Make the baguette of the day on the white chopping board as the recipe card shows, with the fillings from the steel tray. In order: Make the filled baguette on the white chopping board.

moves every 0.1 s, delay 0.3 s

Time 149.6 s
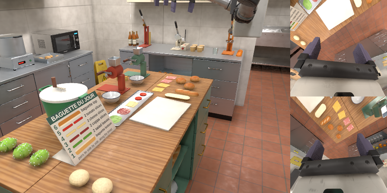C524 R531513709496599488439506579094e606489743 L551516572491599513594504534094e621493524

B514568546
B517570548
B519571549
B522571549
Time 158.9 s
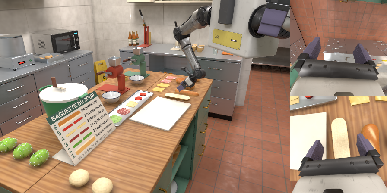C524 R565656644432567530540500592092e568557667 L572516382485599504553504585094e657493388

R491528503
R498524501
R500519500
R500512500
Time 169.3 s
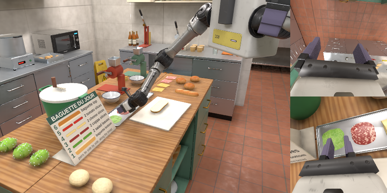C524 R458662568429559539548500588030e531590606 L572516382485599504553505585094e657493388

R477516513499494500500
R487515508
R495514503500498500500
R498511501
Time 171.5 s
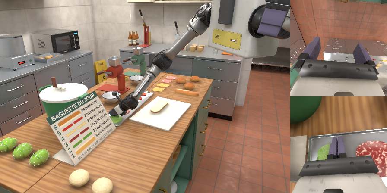C524 R442674576424558529537502593002e528591595 L572516382485599504553505585094e657493388

R498455495501500500500
R505450496501501499500
R515453497501502499500e497481536
R531464501501503499500e503486535
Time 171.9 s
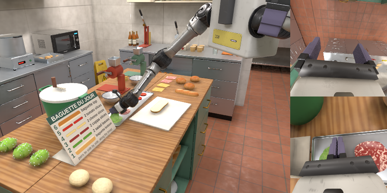C524 R443667576425559529537501593002e527588602 L572516382485599504553504585094e657493388

R544477504500503499500e511492533
R552490507500504499500e516498529
R553496508500505500500
R554499509500505500500
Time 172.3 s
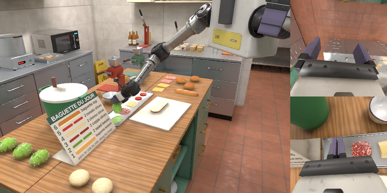C524 R449648574426559531539500592002e526581617 L572516382485599504553505585094e657493388

R555499509500505499500
R554499509500504499500
R554499509500504499500
R554499508500505499500
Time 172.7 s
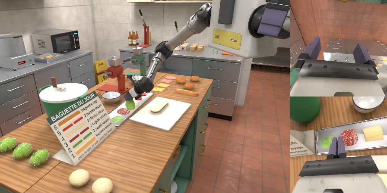C524 R471645577428560535544500590002e533581628 L572516382485599504553504585094e657493388

R551499508500505499500
R539499506500504500500
R527500505
R513500502
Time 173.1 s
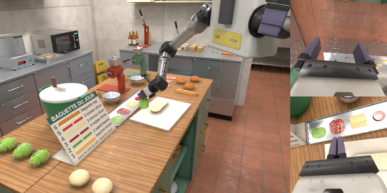C524 R493644581431561539549500587002e541582636 L572516382485599504553504585094e657493388

R505500501
hold
hold
hold
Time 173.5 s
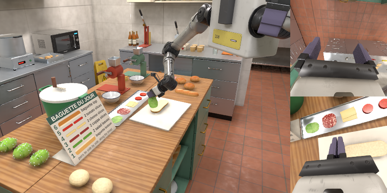C524 R506644583432561541552500585002e546583638 L572516382485599504553504585094e657493388

R501506502
R503512505
R506517510500500499500
R507519513
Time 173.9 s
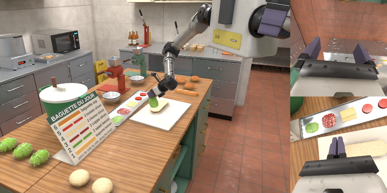C524 R506644583433561541552500585002e546583638 L572516382485599504553504585094e657493388

R508519515
R510518515
R510518516e505498506
R510518517
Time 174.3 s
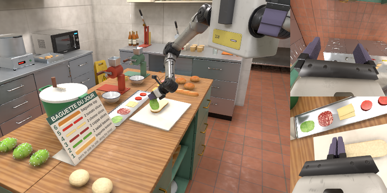C524 R508650586433562541552500585002e548584639 L572516382485599504553504585094e657493388

R508517516
R509516516
R508514514
R506511511500500500518
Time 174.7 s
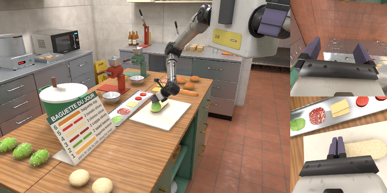C524 R512657593433562541552500585002e551584641 L572516382485599504553504585094e657493388

R504507506
hold
hold
hold
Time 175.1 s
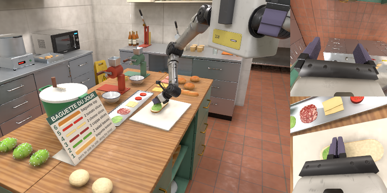C524 R515663599433562541552500585002e553584643 L572516382485599504553504585094e657493388

hold
hold
hold
R498491499
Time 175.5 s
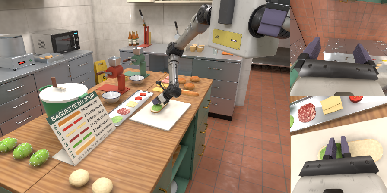C524 R515664599433562541552500585020e553584643 L572516382485599504553505585094e657493388

R494483496500500500510
R480482488
R467488478500500501500
R457494471500501501500
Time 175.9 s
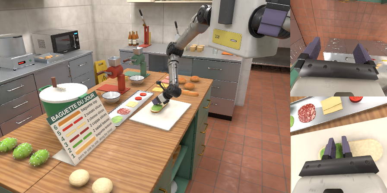C524 R515663599433562541552500585020e553583643 L572516382485599504553504585094e657493388

R454500469501501501500
R453502470501501501500
R454503469e478509465
R454503470500501501500
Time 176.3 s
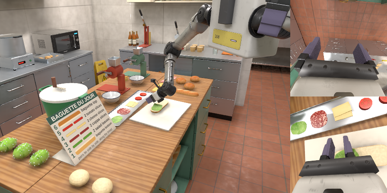C524 R503658591433561541552500585030e548584639 L572516382485599504553505585094e657493388

R454503469
R455502470500501501500
R457502472
R466502478
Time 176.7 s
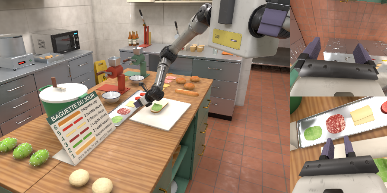C524 R483659579433560543554500584030e539589624 L572516382485599504553505585094e657493388

R477501484500500500500
R489501493
hold
hold
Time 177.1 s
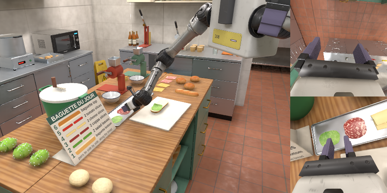C524 R466660567433559544555500584030e532591608 L572516382485599504553505585094e657493388

R501500500
hold
hold
R496505504500499500500
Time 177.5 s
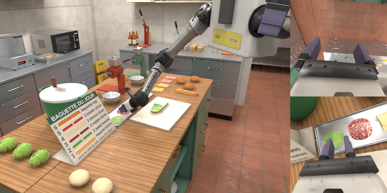C524 R463660566433559544555500584030e531591605 L572516382485599504553504585094e657493387

R491511509500497501500
R484518515500495501500
R480522518499494501500
R483522515499496500500
R490519509499497500500
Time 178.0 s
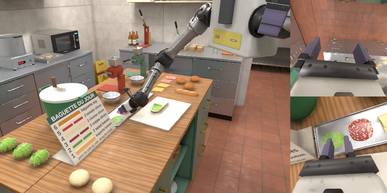C524 R461662567432559543553500585030e531591605 L572516382485599504553505585094e657493387

R497516503
R500512502
R500507500
hold
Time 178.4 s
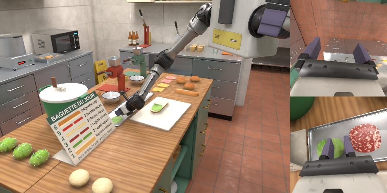C524 R454671573429559538548501588030e531592601 L572516382485599504553505585094e657493388

R501502500500500500470
hold
hold
hold
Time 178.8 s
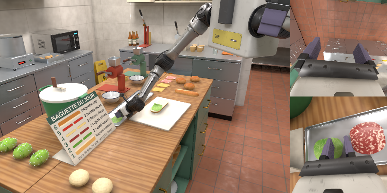C524 R454674573428559537547502588030e531593599 L572516382485599504553505585094e657493387

hold
hold
hold
hold
hold
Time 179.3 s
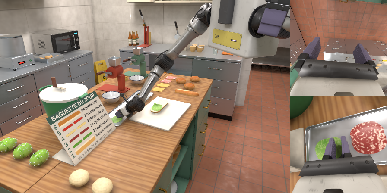C524 R454674573428558537547502588013e531593599 L572516382485599504553505585094e657493387

hold
R501494501
R500484500501500499500
R497467497
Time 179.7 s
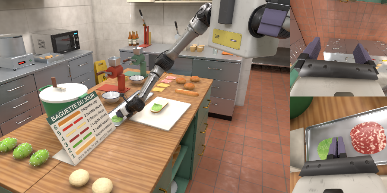C524 R454674573428558537547502588003e531593599 L572516382485599504553505585094e657493387

R497454495
R505449498e491480533
R514452503501501499500
R528464511
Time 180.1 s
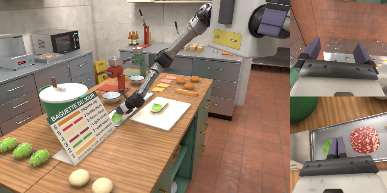C524 R454664572428559537547501588003e530590604 L572516382485599504553504585094e657493388

R541479517500501499500
R549491521500502499500
R550496522
R549498522500502500500
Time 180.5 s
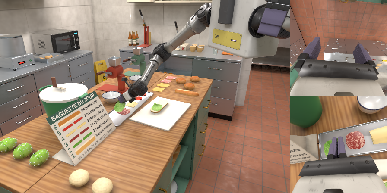C524 R462647574429559538548500588003e529583619 L572516382485599504553505585094e657493387

R550499524500502500500
R550499523500502499500
R550499523500502499500
R550499523500502499500
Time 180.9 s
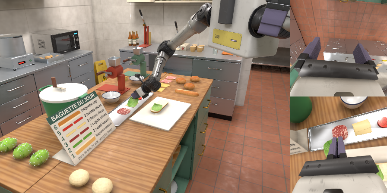C524 R483645583430560539549500587003e537580633 L572516382485599504553504585094e657493387

R550499523
R549499522500502499500e516490520
R546499521
R535499516
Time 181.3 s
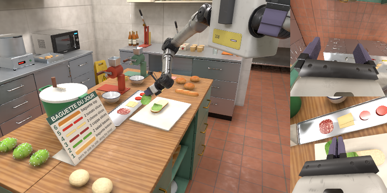C524 R504644593432561541551500586003e546577644 L572516382485599504553504585094e657493387

R524500511500501500500
R512500505
hold
hold
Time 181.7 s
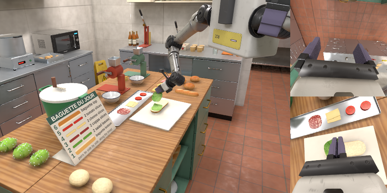C524 R521644601433561542552500585003e552574651 L572516382485599504553504585094e657493387

hold
hold
R501506503
R502512506
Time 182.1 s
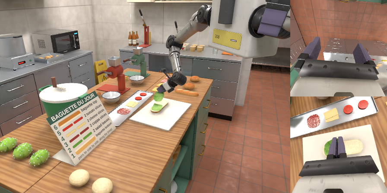C524 R523644601433561542553500585003e553573652 L572516382485599504553505585094e657493387

R505517509
R508519512
R509520515
R509518516
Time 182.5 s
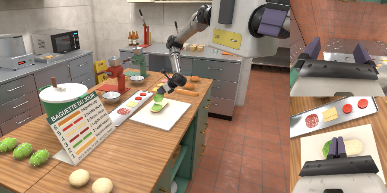C524 R523647603433561542553500585003e554574652 L572516382485599504553504585094e657493387

R509517516
R510517516
R510517517
R510517516
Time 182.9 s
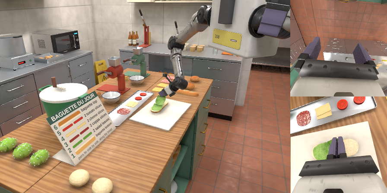C524 R527655609433561542553500585003e556575653 L572516382485599504553504585094e657493388

R508514513
R506511510500501500517
R503506506
hold
